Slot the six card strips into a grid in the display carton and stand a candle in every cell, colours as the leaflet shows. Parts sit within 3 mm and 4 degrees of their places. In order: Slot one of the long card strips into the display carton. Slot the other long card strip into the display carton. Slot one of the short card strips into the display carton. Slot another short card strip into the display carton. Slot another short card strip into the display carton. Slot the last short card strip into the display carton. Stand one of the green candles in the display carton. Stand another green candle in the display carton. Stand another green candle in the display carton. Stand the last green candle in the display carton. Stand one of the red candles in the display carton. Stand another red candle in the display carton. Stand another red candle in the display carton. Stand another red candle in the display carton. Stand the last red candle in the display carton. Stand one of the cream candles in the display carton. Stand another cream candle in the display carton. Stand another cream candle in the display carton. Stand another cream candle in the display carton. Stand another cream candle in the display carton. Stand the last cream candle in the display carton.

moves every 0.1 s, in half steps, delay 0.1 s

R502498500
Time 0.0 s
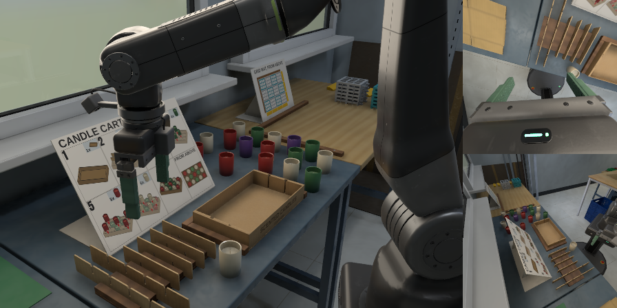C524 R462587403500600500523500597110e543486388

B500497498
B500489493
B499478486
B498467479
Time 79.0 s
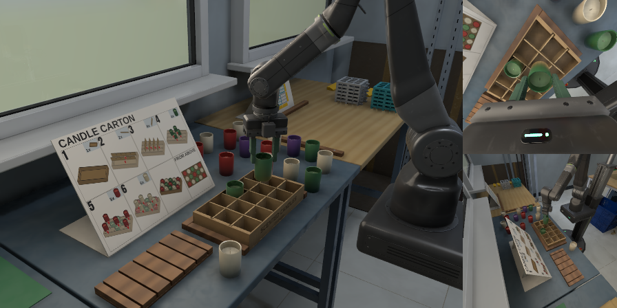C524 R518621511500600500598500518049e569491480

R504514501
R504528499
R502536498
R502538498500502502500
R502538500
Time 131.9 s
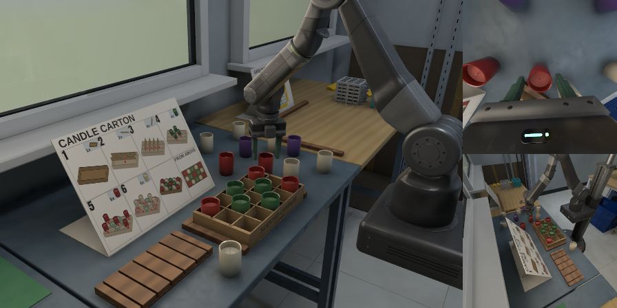C524 R524642559500600500598500518064e556508513

hold
hold
R500498498500500500476
hold
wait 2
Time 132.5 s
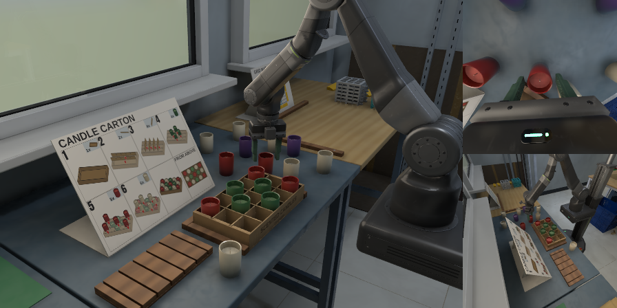C524 R524642559500600500598500518064e555509513

hold
hold
R502496498
R502484498
R500468500
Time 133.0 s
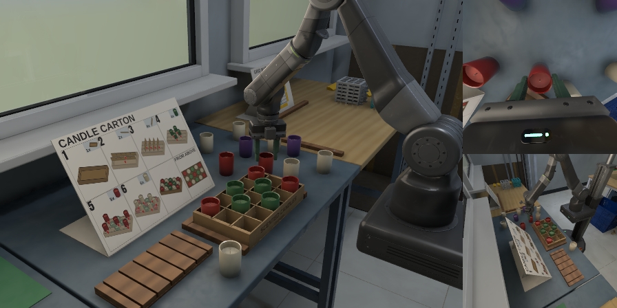C524 R524642559500600500598500518049e556509513

R500440500
R501418494
R496416471
R488430445
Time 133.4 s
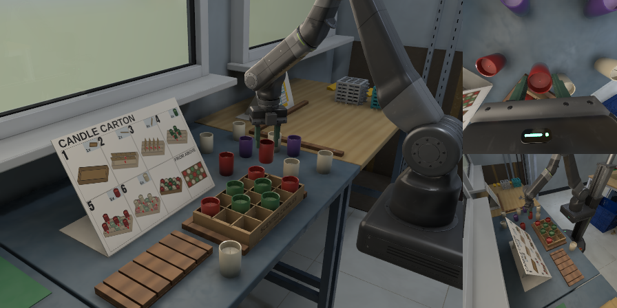C524 R524628558500600500598500518049e561503508

R483454421
R479476408
R479490402
R479498400
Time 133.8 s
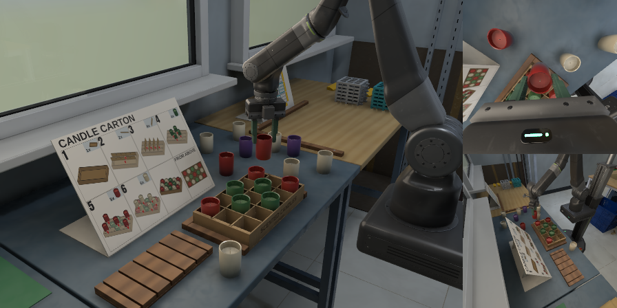C524 R520620540500600500598500518049e566495496

R479502400500500500500
R479502402
R479502402
R480502404
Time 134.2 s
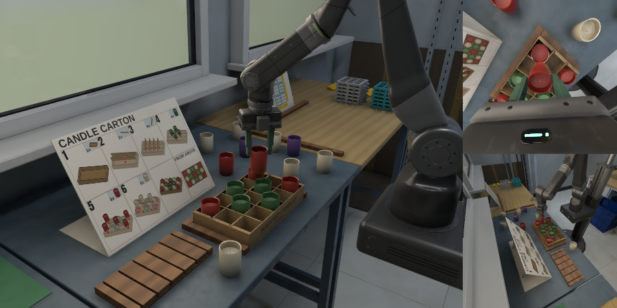C524 R515620518500600501598499518049e566493485

R482502417
R486502434
R490500455
R495498473
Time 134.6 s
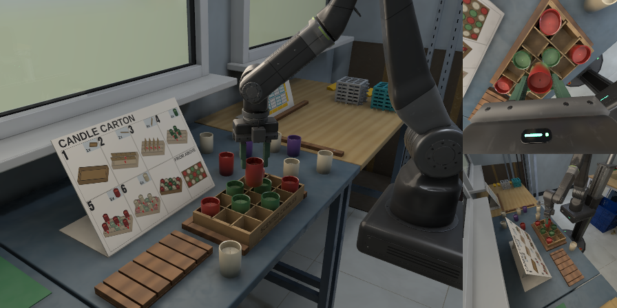C524 R511621502500600501598499518049e566492477

R498498487
hold
hold
hold
hold
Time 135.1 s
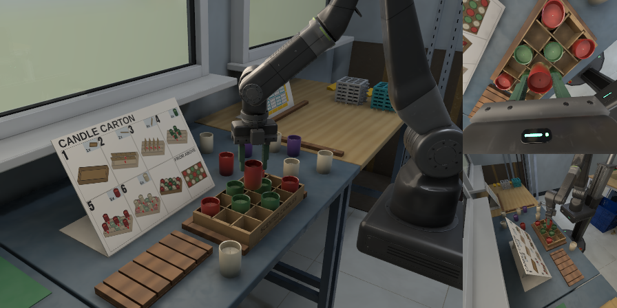C524 R510621499500600500598500518049e566492475

hold
R504498501
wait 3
R502512500
R502528500
R500536500
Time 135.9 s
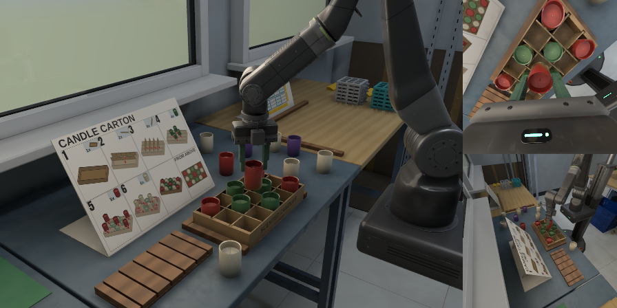C524 R510623499500600500598500518049e563493475

R502540500
R502540500
R502538500
R502542500
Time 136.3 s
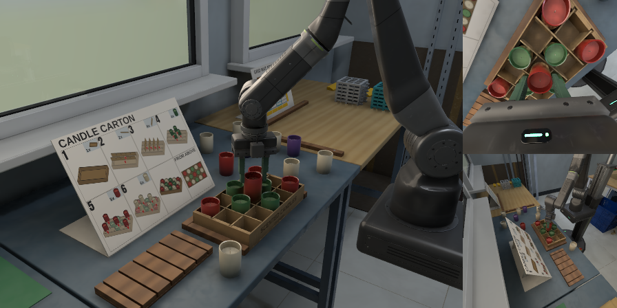C524 R510631499500600500598500518049e558496476

R502544500500500502500
R502534500
R504520501
R504508501
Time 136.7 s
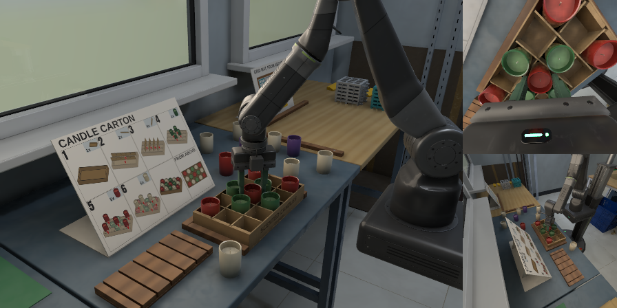C524 R510640500500600500598500518049e551501477

hold
hold
R502500498500500500515
hold
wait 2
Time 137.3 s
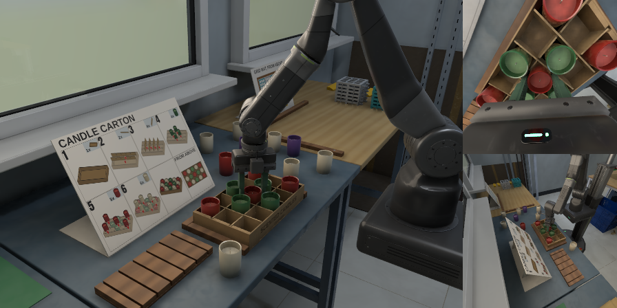C524 R510641500499600500598500518049e550502478

hold
hold
R502490500
R502474500
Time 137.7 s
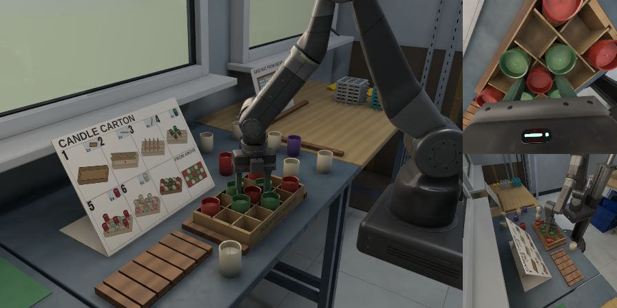C524 R510641499500600500598500518064e550502478

R499448504
R497422514
R490428539
R479466573
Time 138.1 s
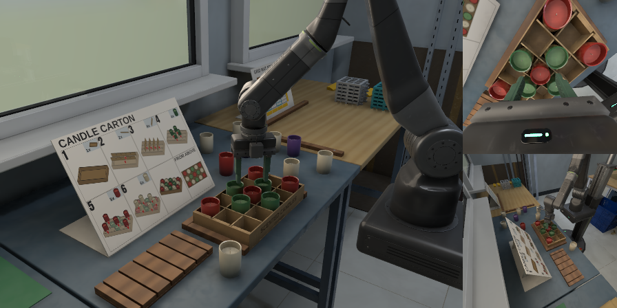C524 R509629502499600500598501518064e558496477

R470498598
R469510606
R469512606
R469512604
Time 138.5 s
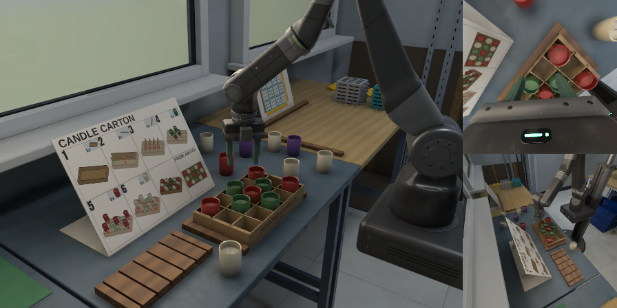C524 R503628523500600499598500518064e556499487

R469514604
R469512604502498500500
R473512597
R475510585
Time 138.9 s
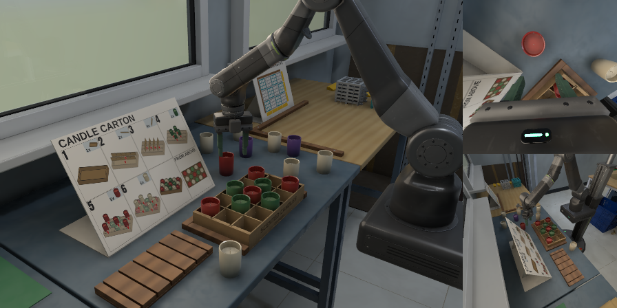C524 R496631546500600500598500519064e548508500

R481506566
R488504542
R496502522
hold
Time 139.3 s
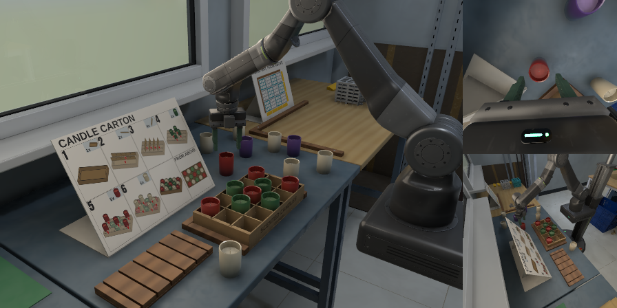C524 R492633559500600500598500519064e545515509

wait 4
R500498498
hold
R500498498
hold
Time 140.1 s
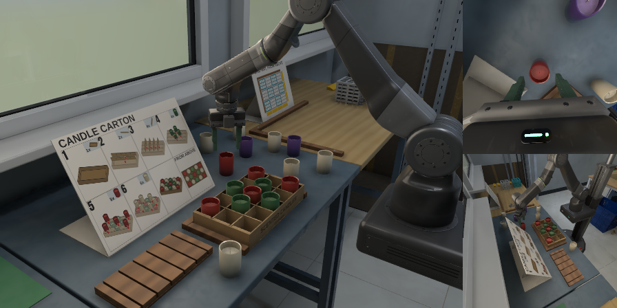C524 R492633559500600500598500519064e544516509

hold
R500508498
R500520498
R502534498500500498500
R502538498
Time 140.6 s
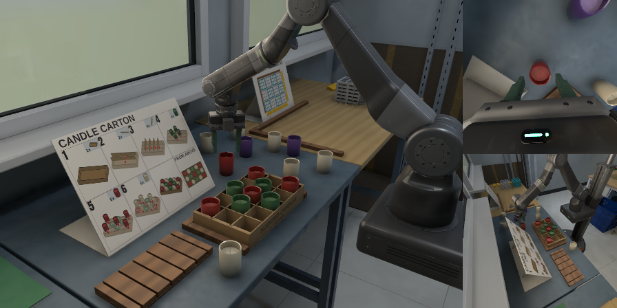C524 R492636559500600500598500519064e543517509

R500530498
R500518500
R502508500
hold
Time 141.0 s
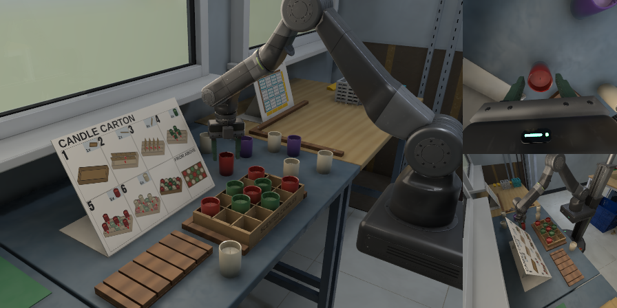C524 R492642559501600500598499519064e540520511

hold
R500498498500500500477
hold
hold
hold
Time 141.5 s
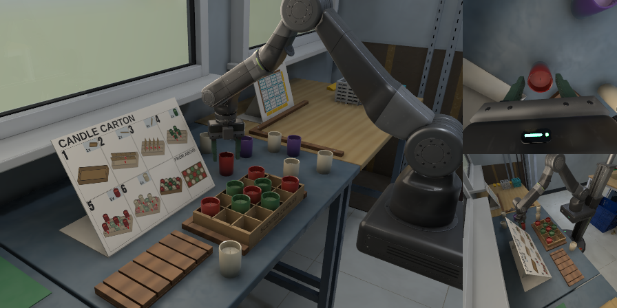C524 R492642559501600500598499519058e540521511

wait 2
R502496498500500500492
R502482498
R502462500
R502432498
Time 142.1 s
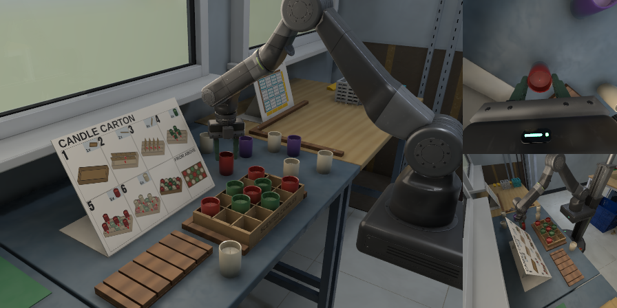C524 R492641559501600500598499519049e541520510

R504410491
R508414461
R512434429
R514460407
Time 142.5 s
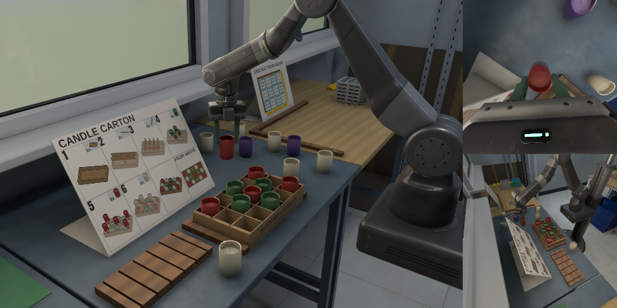C524 R492625555500600500598500519049e548511505

R516480397
R517494393
R519498394
R519500394
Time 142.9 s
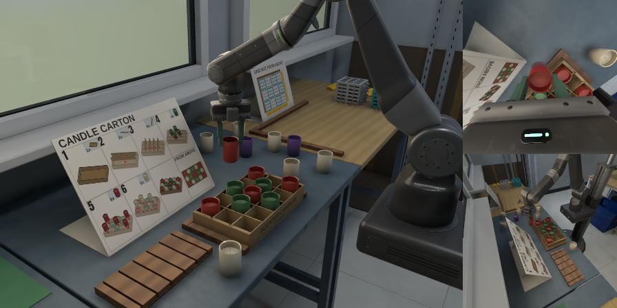C524 R495619533501600501598499519049e554502492

R519500394
R519502394
R519502394
R517500393
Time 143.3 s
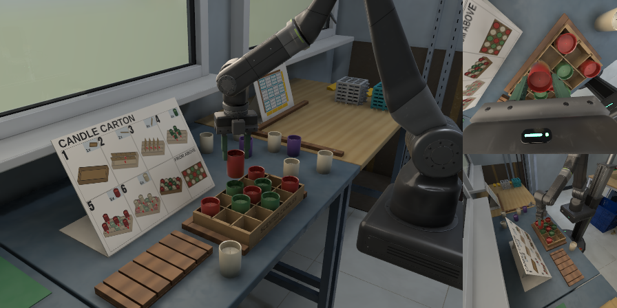C524 R499620510501600501598499518049e558496480

R519500394
R519500394
R519500396
R516500407498502502500
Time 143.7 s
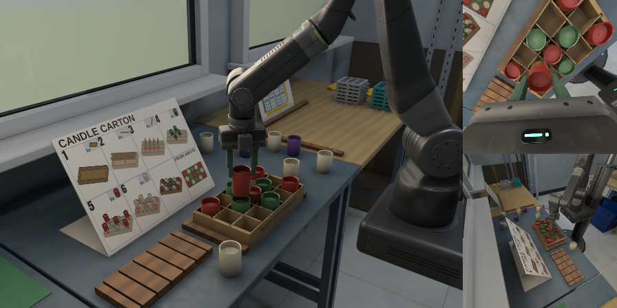C524 R503620483501600501598499519049e564493467

R515502423
R510500447
R506498469
R503498486
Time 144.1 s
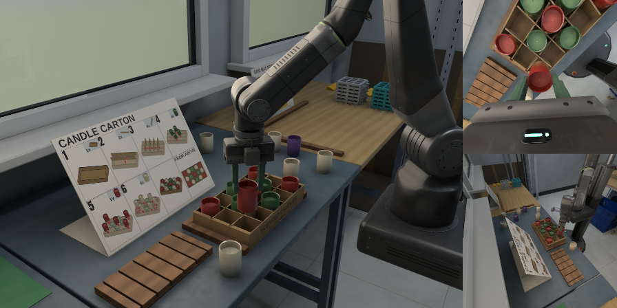C524 R506621469500600500598500518049e566492462

hold
hold
hold
hold
hold
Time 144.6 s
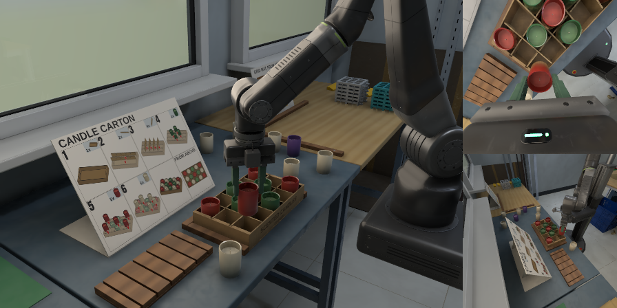C524 R506621467500600500598500518049e566492461

R502498502
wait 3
R504512501
R504528501
R502536500
R502538500
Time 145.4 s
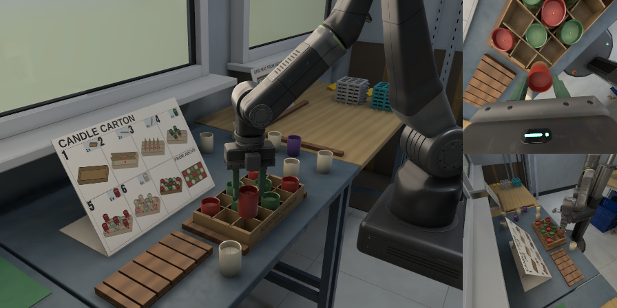C524 R506624468500600500598500518049e564493461

R502538500
R504538501
R504542501
R502544500
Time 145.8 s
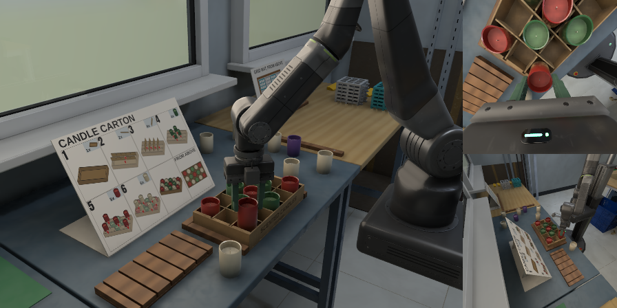C524 R506633468500600500598500518049e557497460

R502534500
R502520500
R502508500
hold
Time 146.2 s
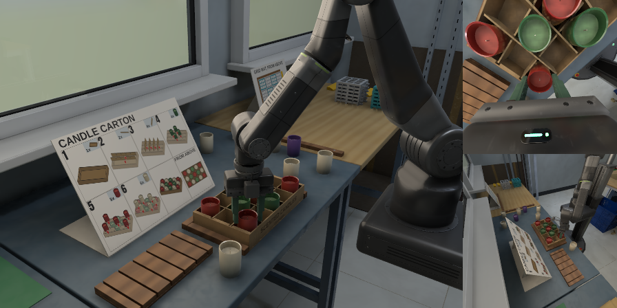C524 R506641467500600500598500518049e550501458

hold
R502500502500498500516
hold
R502500500500500500500
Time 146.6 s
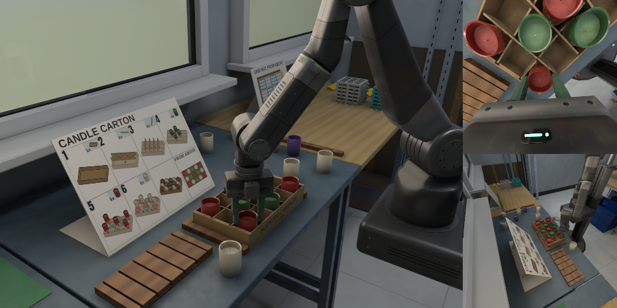C524 R506641467500600500598500518049e550502458

hold
hold
hold
R504492503
R502480502
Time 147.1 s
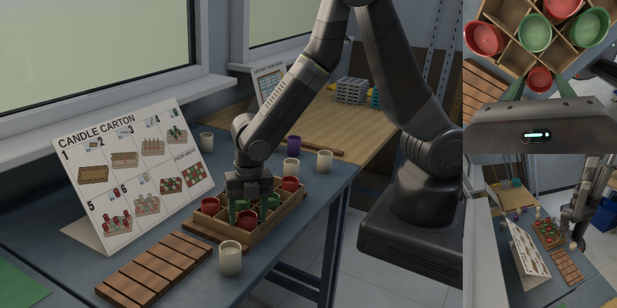C524 R506641467500600500598500518065e550502458

R501460496
R496438487
R490444466
R480474435
